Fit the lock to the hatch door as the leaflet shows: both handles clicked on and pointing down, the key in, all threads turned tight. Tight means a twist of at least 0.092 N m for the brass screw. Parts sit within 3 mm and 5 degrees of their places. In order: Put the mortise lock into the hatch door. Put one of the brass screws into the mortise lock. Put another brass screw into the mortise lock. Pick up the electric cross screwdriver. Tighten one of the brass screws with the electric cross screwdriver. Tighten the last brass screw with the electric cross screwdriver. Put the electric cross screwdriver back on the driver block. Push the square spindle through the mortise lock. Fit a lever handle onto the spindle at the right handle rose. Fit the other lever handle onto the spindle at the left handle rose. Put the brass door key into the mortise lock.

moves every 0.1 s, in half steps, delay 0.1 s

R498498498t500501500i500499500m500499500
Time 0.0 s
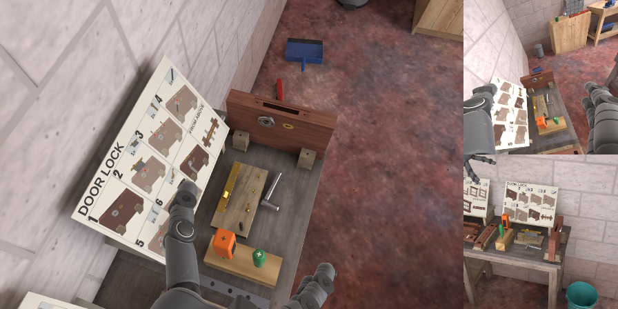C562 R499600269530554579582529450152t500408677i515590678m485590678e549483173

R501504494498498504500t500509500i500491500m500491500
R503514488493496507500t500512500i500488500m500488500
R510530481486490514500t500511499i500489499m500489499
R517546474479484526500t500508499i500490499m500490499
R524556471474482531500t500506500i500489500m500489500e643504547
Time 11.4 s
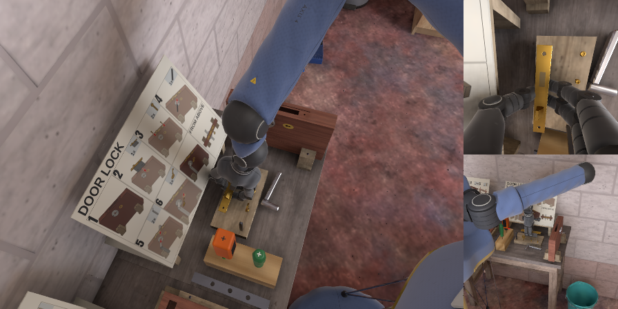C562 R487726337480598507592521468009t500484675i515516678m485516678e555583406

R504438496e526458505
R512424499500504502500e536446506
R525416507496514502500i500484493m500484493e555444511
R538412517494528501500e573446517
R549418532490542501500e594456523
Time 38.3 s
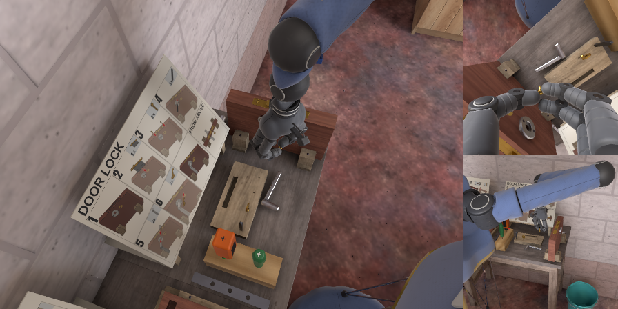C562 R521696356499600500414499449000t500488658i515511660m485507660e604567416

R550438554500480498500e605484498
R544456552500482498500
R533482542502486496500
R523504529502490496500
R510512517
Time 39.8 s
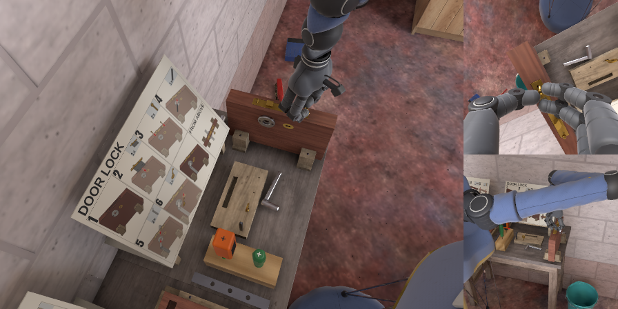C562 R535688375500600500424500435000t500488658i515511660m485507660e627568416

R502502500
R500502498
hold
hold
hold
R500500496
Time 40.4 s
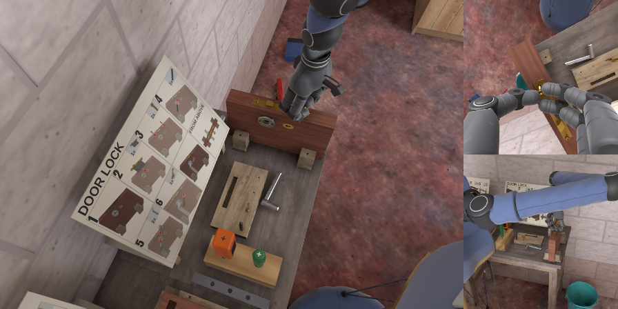C562 R536690376500600500424500435000t500488658i515511660m485507660e628570417

R498502496
R498504498
R500504498
R500504496e506502501
R500504496e506502501
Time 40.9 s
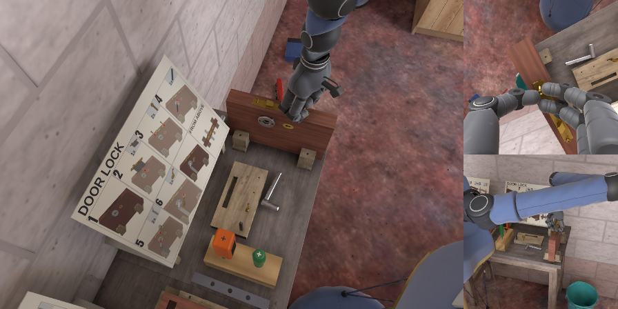C562 R535691376500600500424500435000t500488658i515511660m485507660e628570417

Re506502501
hold
hold
R500502496
R500506496t500501500
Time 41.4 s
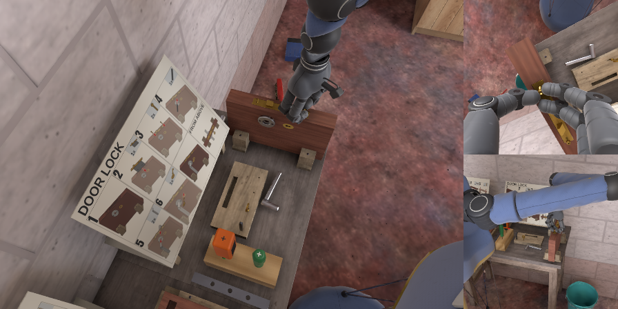C562 R535692376500600500424500435000t500488658i515511660m485507660e627570417

Ri500499500
Rt500499500i500501500m500501500
Rt500498500i500502500m500503500
Rt500496500i500503500m500504500
Rt500495500i500504500m500505500
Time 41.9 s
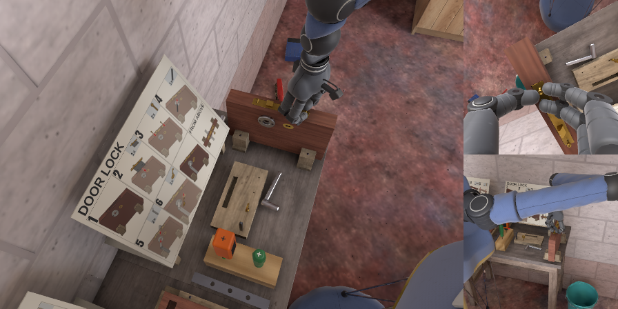C562 R535693376500600500424500435003t500485659i515513660m485510660e627570417

Ri500504500m500507501
hold
Rm500504500
hold
hold
hold
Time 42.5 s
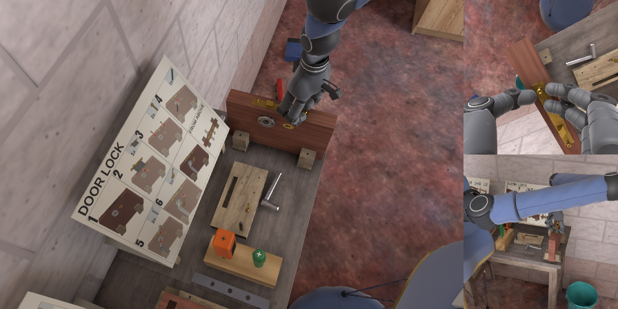C562 R535693376500600500424500435013t500481659i515517661m485517660e627570417

R500492498
R500486498
R500478496
R500472496
R500474496
R500480496
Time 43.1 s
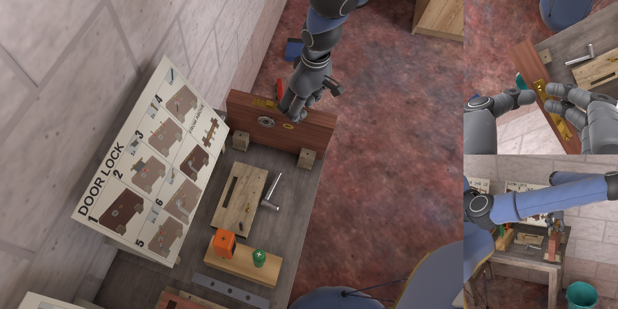C562 R535688376500600500424500435013t500481659i515517661m485517660e628568416

R500488498
hold
hold
hold
Rt500497503i500503502m500503503
Rt500482514i500519513m500518514
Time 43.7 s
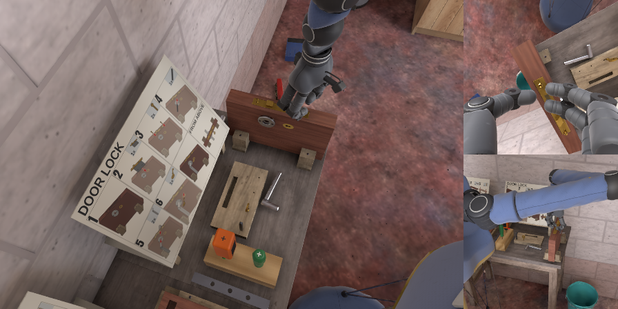C562 R535687376500600500424500435013t500481659i515517661m485517660e629568416

Rt500456521i500545520m500545521
Rt500443515i500560515m500559515
Rt500450504i500552504m500552503
Rt500472498m500530497
Rt500485497i500513497m500514497
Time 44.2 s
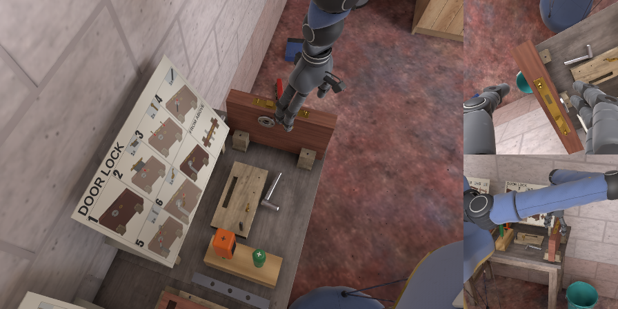C562 R535687376500600500424500435142t500418679i515583680m485582680e629568416

Rt500493498
hold
R496496496500498500500t500508500i500493500m500491500
R489492491500496500500t500512500i500489500m500488500
R474488485500492500500t500510499i500489499m500489499
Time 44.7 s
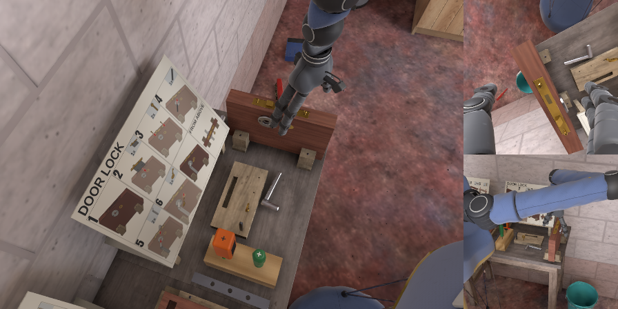C562 R535686376500600500425500434148t500414678i515585679m485584679e627567416

R456482477500488500500t500508499i500490499m500490499e458482499
R445480467500484500500t500506499i500490499m500489499e442476497
R443478457500482500500t500506500i500488500m500488500e434474494
R446480445500482502500t500507500i500488500m500487500e432478492
R455482434500484502500t500508500i500487500m500487500e436484493
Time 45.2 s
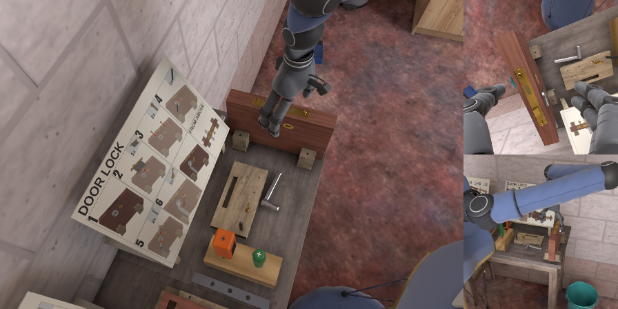C562 R524683369500600500433500426120t500426677i515569678m485568678e614562415

R462486425500486502500t500508500i500488500m500487500e435484490
R469490422500488500500t500508500i500488500m500487500e435484490
R469490420500488500500t500509500i500488500m500487500e431488488
R469490418498488500500t500509500i500488500m500488500e431486484
R469490418498486502500t500510500i500489500m500495500e432486480
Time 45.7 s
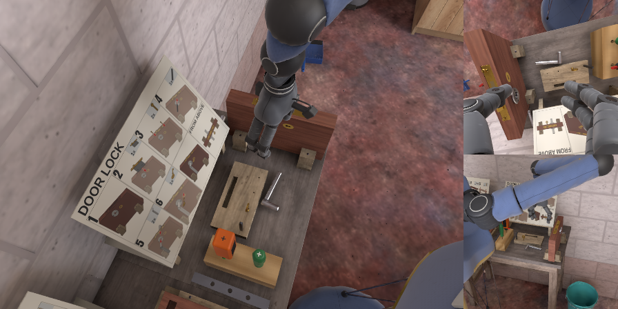C562 R512679348500600500445500417085t500439677i515548678m485546678e588554410

R471490418500486502500t500510500i500495500m500495500e430488478
R471490418500488500500t500510500i500496500m500496500e428490477
R469490420498488500500t500512500e429490473
R467488420498488500500t500501500m500499500e429488470
R465488419498490500500t500503500i500495500m500496500e429490468
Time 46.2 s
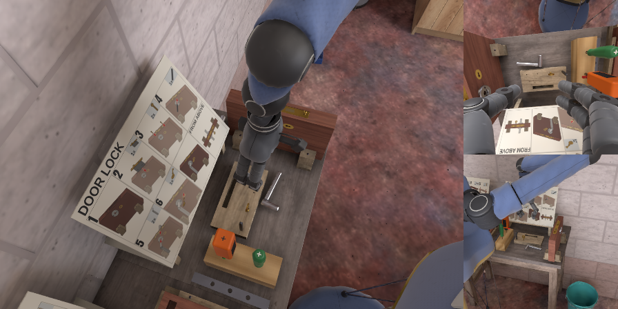C562 R504677327500600500455500411062t500455677i515540678m485539678e565549401

R465488421498492502500t500501500i500499500m500500501e434492464
R463486423500492502500t500505500i500499500m500498500
R462486425500492500500t500503500i500501500m500501500
R461484423498494500500i500499500m500499500
R460488425498494502500t500502500i500501500m500501500e441492457
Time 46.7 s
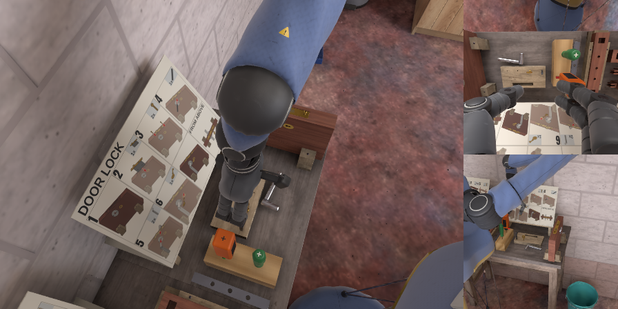C562 R495674308500600500462500408057t500458677i515538678m485538678e548546391

R464494431500494502500
R471502440500494500500
R479514455
R487520472498498502500
R495520487
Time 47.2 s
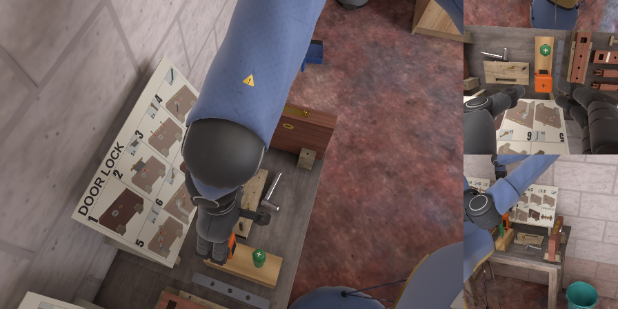C562 R485675291500600500466500406056t500460677i515538678m485539678e531546379

R501514494
hold
R500500496
hold
hold
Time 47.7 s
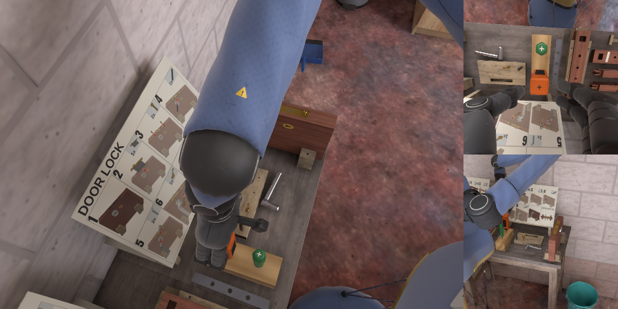C562 R485678290499600499467499406056t500460677i515538678m485539678e530548379

R500502498
R500510500500498500500
R498526500
R498540500e489530507
R500556500e483540506
